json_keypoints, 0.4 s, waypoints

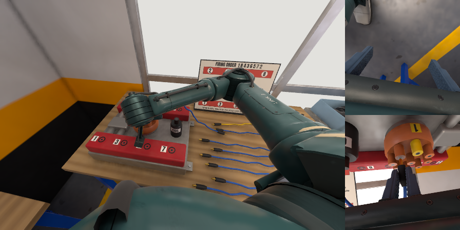R 461 -49 999, 69 -13 -71, 18 98 -1, 14. L 54 376 425, -1 -2 -100, 1 100 -2, 110. Base. Head -20 43. Camera 107 -28 1318, 69 -25 -68, -34 -94 0
{"right": {"points": [378.1, -33.9, 1085.1, 457.7, -66.4, 999.5, 463.8, -32.6, 999.3]}, "left": {"points": [54.4, 377.7, 544.8, 54.1, 440.8, 423.8, 52.9, 310.8, 425.9]}, "base": [0.0, 0.0, 0.000], "head": [-0.350, 0.750]}

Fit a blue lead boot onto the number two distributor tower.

{"right": {"points": [378.1, -33.8, 1075.5, 458.9, -59.3, 989.9, 462.5, -39.6, 989.7]}, "base": [-0.2, 0.0, 0.000]}
